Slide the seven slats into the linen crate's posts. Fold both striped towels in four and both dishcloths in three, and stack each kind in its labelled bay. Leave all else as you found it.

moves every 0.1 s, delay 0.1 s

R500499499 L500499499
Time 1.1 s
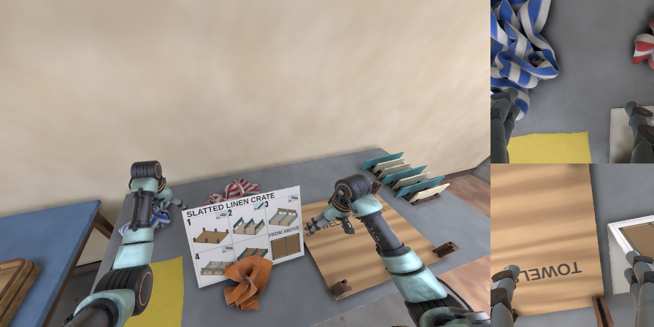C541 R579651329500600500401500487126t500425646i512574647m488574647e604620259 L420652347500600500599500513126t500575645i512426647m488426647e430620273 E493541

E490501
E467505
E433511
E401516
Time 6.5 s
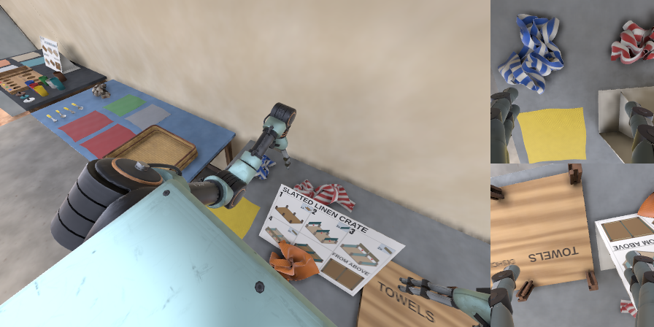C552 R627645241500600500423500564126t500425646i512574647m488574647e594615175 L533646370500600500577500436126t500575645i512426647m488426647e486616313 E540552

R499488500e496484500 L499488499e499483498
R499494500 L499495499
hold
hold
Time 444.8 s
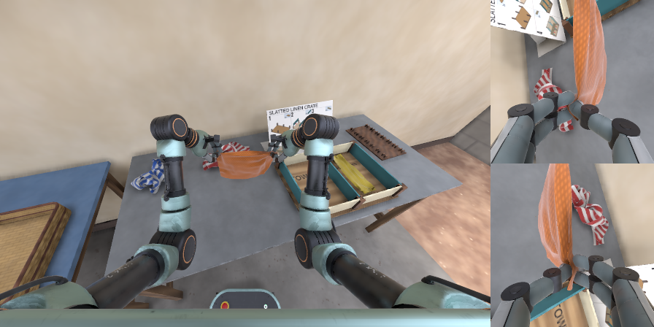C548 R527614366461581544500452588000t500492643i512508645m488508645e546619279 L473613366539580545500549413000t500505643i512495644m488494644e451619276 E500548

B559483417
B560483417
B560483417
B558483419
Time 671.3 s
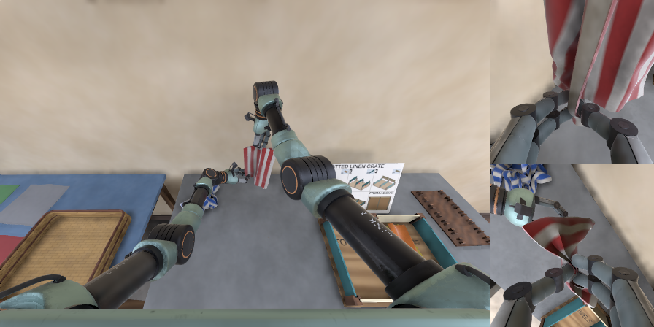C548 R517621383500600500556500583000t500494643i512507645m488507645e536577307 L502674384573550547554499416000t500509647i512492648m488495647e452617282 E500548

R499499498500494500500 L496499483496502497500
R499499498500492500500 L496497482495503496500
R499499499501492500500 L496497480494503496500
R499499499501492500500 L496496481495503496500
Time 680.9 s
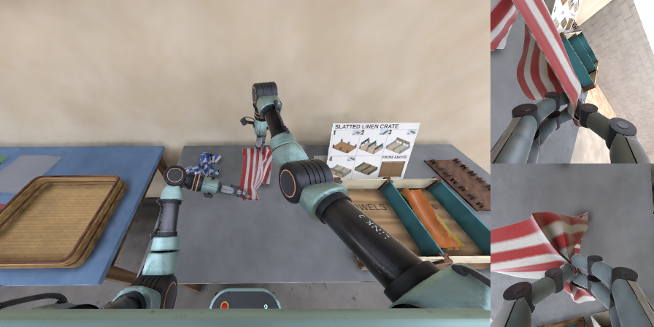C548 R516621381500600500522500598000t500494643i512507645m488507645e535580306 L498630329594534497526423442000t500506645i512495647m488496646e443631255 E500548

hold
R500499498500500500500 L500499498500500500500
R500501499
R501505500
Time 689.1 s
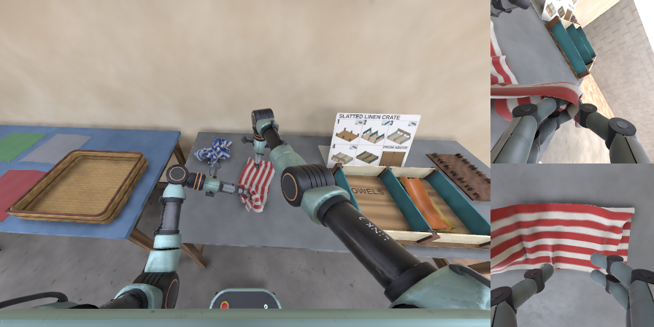C548 R516645382500600499522501598045t500468645i512530647m488530647e537583305 L499631331594534497527423443000t500505645i512495647m488496646e443631256 E500548

B515447550
B517443555
B518439559
B519435563
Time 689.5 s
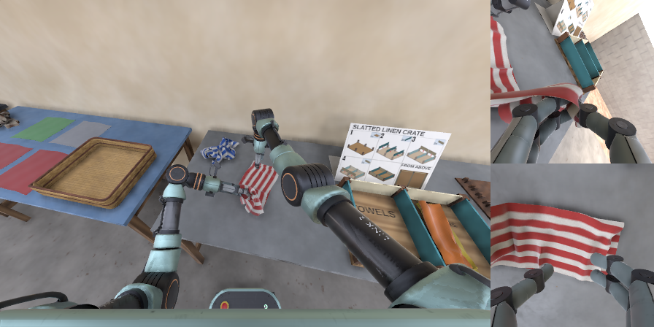C548 R516645382500600499522501598045t500468645i512530647m488530647e536583304 L499631331594535497527423443000t500505645i512495647m488496646e442631257 E500548

B520433566
B520431568
B520430568
R501500500 B520432565
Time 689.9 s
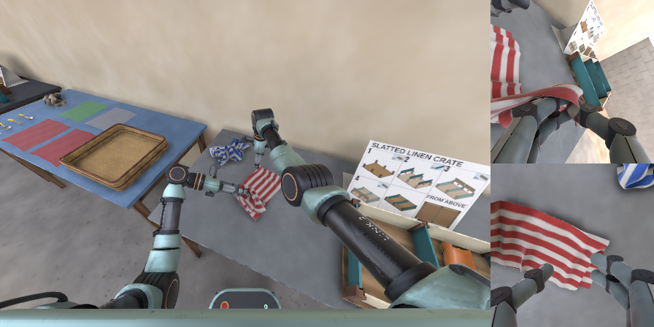C548 R516645382500600499522501598045t500468645i512530647m488530647e535583304 L499631331594535497527423443000t500505645i512495647m488496646e441631257 E500548

Li500523487 B520434564
B519437562
B517440559
B515445553
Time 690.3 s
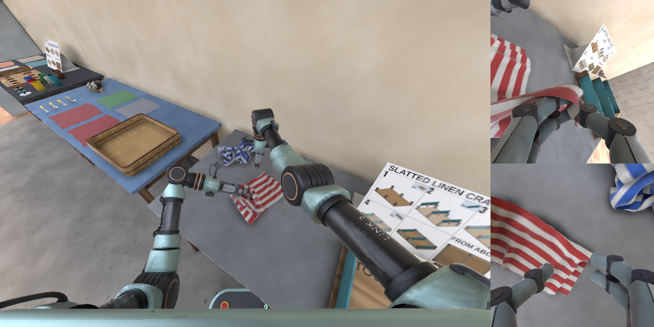C548 R516645382500600499522501598045t500468645i512530647m488530647e536582304 L499631331594535497527423443000t500505645i512495647m488496646e442631256 E500548

B513451547
B511458540
B510465534
B507473526
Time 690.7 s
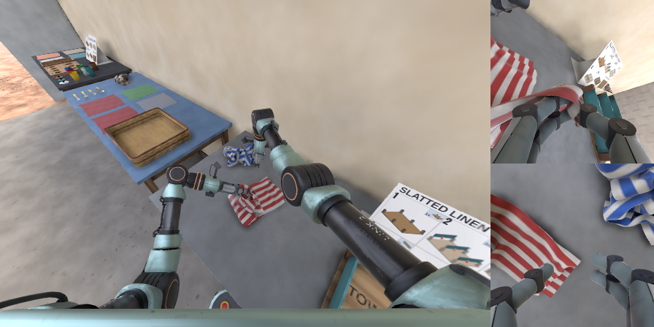C548 R516645382500600499522501598045t500468645i512530647m488530647e536582305 L499631331594535497527423443000t500505645i512495647m488496646e442631256 E500548

B504482517
B502490510
hold
hold
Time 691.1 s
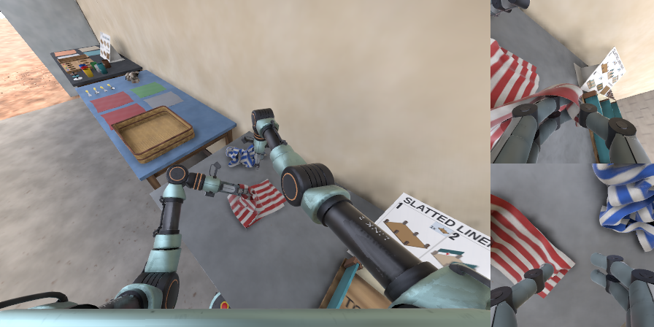C548 R516645382500600499522501598045t500468645i512530647m488530647e536583306 L498631331594535497527423443000t500505645i512495647m488496646e443631256 E500548

hold
hold
hold
hold
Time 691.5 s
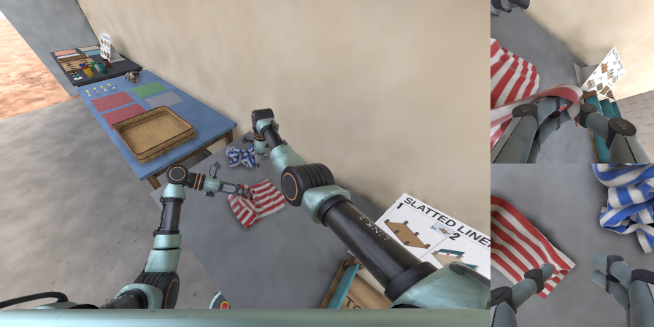C548 R516645382500600499522501598045t500468645i512530647m488530647e537583306 L499631331594535497527423443000t500505645i512495647m488496646e444631256 E500548

hold
hold
hold
hold
R501500498500499500500 L497499499501501501500
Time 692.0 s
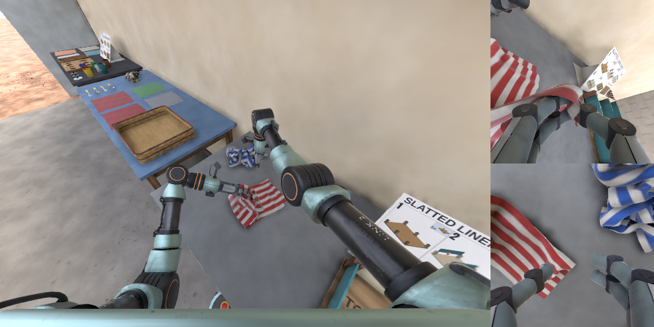C548 R516645382500600499522501598045t500468645i512530647m488530647e537583306 L499631331594535497527423443000t500505645i512495647m488496646e444631256 E500548

R501500498500498500500 L493499499503501502500
R502501498500497500500 L488498499506502503500
R503502497500496500500 L485497498507504504500
R503503496500494500500 L481497499509505506500
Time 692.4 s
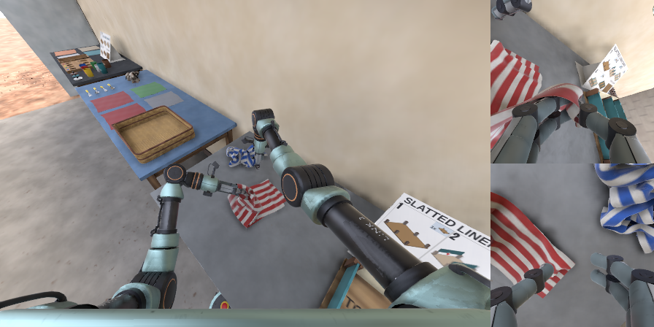C548 R517645382500600499519501598045t500468645i512530647m488530647e537583305 L496631331593537497528426439000t500505645i512495647m488496646e442631256 E500548

R503504496500493500500 L478497499511505507500
R504503496500493500500 L477497498511505507500
R504503496501493500500 L477497498511506507500
R504503496501493500500 L479497498511506507500
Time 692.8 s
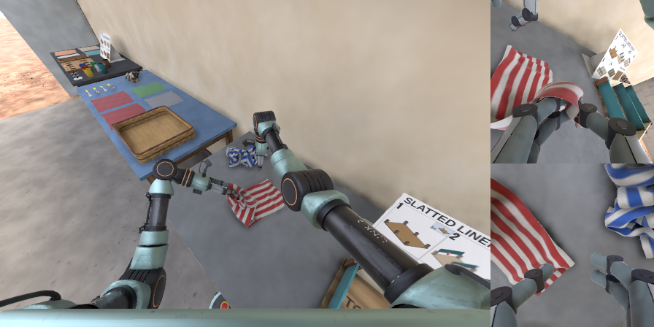C548 R518647381500600499510501600045t500468645i512530647m488530647e538587304 L487630331589546497529438427000t500505645i512496647m488496646e434630258 E500548

R504504496500493500500 L479497498512506507500
R504504497500493500500 L481498498511506507500
R504503497500493500500 L482498498511505507500
R504503496500493500500 L483498497511504508500
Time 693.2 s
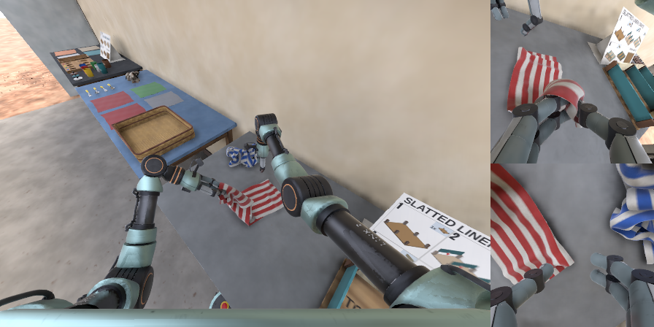C548 R519649380500600499499501600045t500468645i512530647m488530647e538590302 L478629331583556497528454415000t500506645i512496647m488496646e427629259 E500548

R504503496500493500500 L484498497511504509500
R504503496500493500500 L484499497510502510500
R504504496500493500500 L485499496508500511500
R504504496500492500500 L485499496508499511500
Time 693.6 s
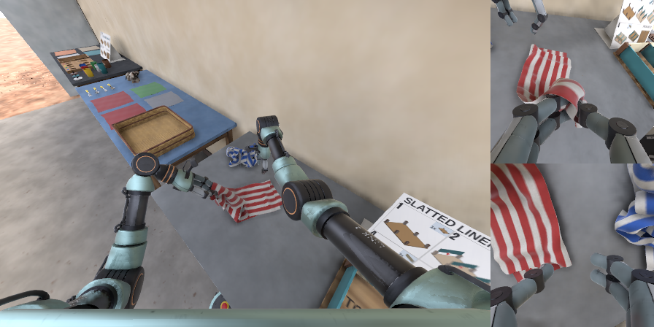C548 R521650379500600499489501599045t500468645i512530647m488530647e538593301 L470629330575566503528472408000t500506645i512496647m488496647e421628258 E500548

R504503497500493500500 L486498497508499511500
R504503497500493500500 L487499497509499512500
R504504496500493500500 L487499496509499512500
R504503496501493500500 L487499496508498512500
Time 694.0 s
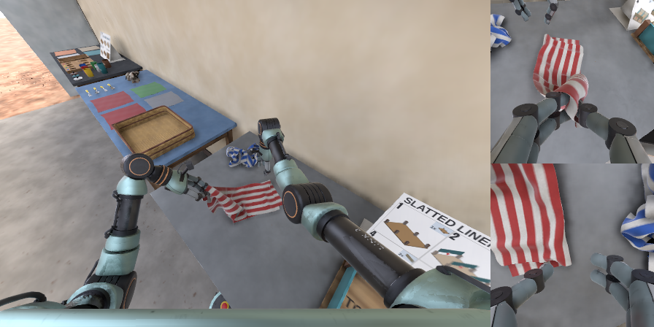C548 R522652378500600499480501598045t500468645i512530647m488530647e539595300 L465629329565575511533486407000t500506645i512496647m488496646e418628256 E500548

R504503496501493500500 L487499496508498512500
R504503496500493500500 L489500496508499512500
R504504496500493500500 L489500496509499512500
R504504497500492500500 L490500496509499512500
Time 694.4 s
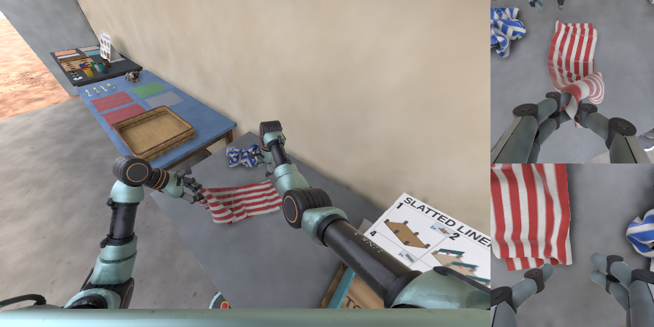C548 R524654376500600500468500595045t500468645i512530647m488530647e540598298 L458629328549584523536505407000t500506645i512496647m488496646e418628252 E500548

R504503497500493500500 L490500496508499512500
R504503496500493500500 L491500496508499512500
R504504496500493500500 L492501496508499511500
R504503497500493500500 L493501496508499510500
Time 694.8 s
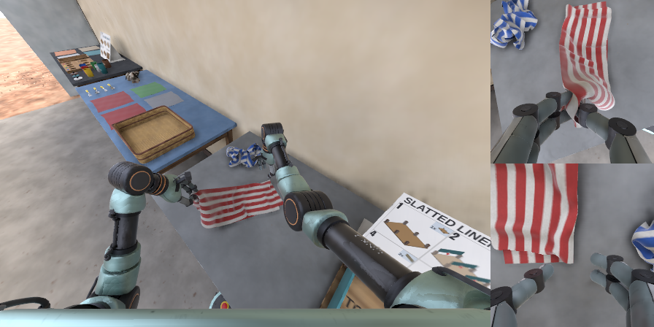C548 R526656375500600500458500591045t500468645i512530647m488530647e540600297 L453630327534587535535523409000t500506645i512496646m488496646e423631248 E500548

R503502498501495500500 L494500496506499509500
R502501498501496500500 L496500497505499507500
R502501498 L498500498503499505500
R501500498500499500500 L499500498
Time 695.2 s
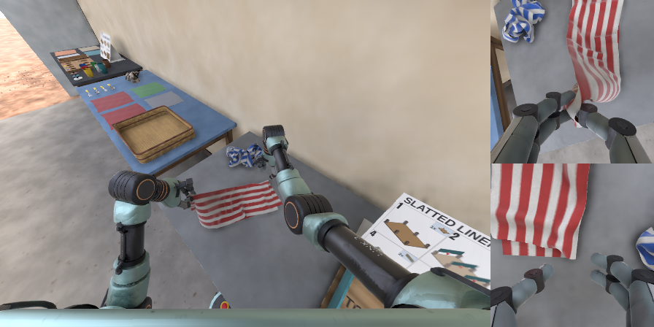C548 R527657374500600500451500587045t500468645i512530647m488530647e541602296 L451630326522587543532535412000t500506645i512496646m488496646e431633243 E500548

hold
hold
hold
hold
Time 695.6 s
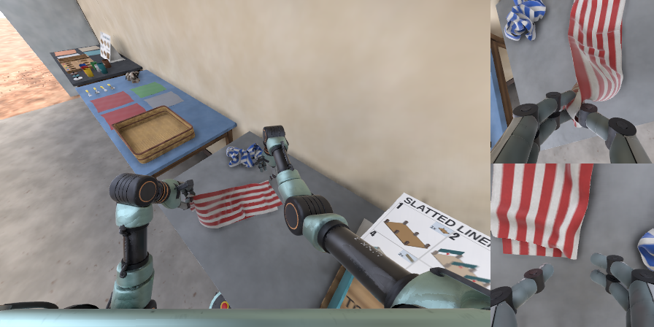C548 R527657374500600500450500587045t500468645i512530647m488530647e541602296 L450630326520587544532537413000t500506645i512496646m488496646e433633242 E500548

hold
hold
hold
hold
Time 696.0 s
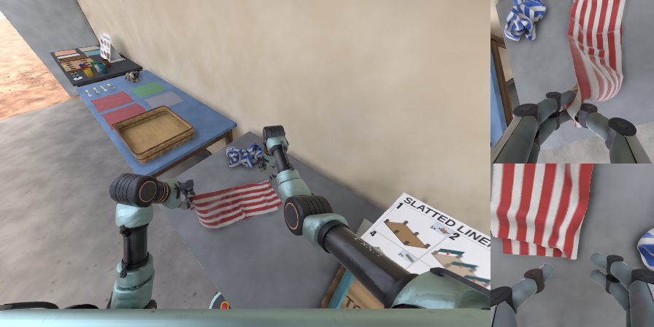C548 R527657374500600500450500587045t500468645i512530647m488530647e541602296 L450630326520587544532537413000t500506645i512496646m488496646e433633242 E500548

hold
R498503498500501500500
R496508497500503500500
R494514495499506500500
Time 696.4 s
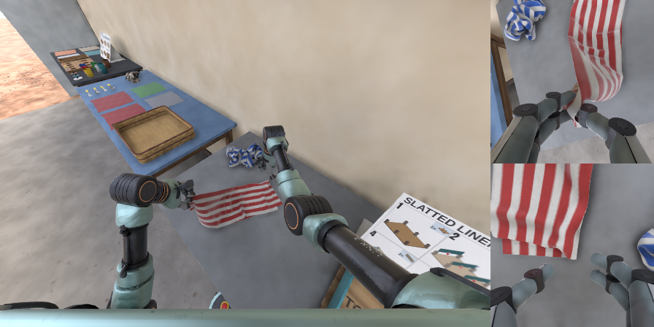C548 R527658374500600500450500587045t500468645i512530647m488530647e540602296 L450630326520587544532537413000t500506645i512496646m488496646e433633242 E500548

R493518494499507500500
R494521495500508500500
R496522496500508500500
R498521497500506500500
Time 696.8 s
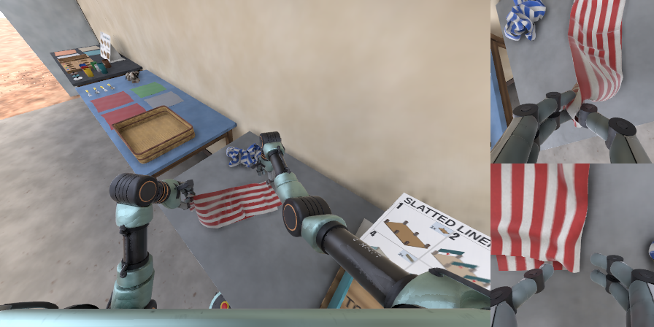C548 R524665372500600499459501591045t500468645i512530647m488530647e540602295 L450630326520587544532537413000t500506645i512496646m488496646e433633242 E500548

R500520499
R500517499
R500511499500500500500
R500506499
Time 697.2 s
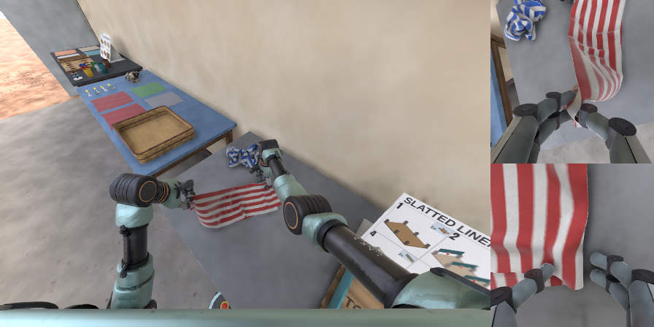C548 R524674372500600499464501593045t500468645i512530647m488530647e540601296 L450630326520587544532537413000t500506645i512496646m488496646e433633242 E500548

hold
hold
hold
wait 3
R501500500
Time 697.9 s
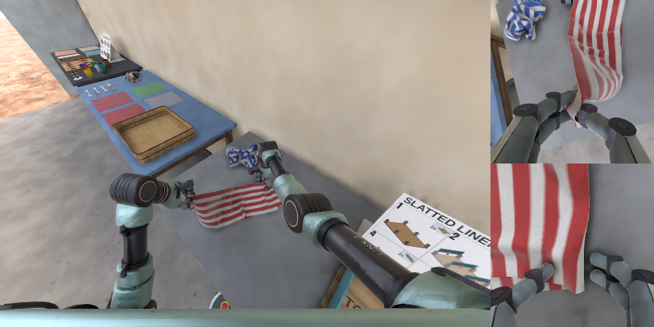C548 R523675372500600499464501593045t500468645i512530646m488530646e540601297 L450631326520587544532537413000t500506645i512496646m488496646e433633242 E500548

hold
hold
R500500499
Rt500508500i500492500m500492500
Rt500511500i500489500m500489500
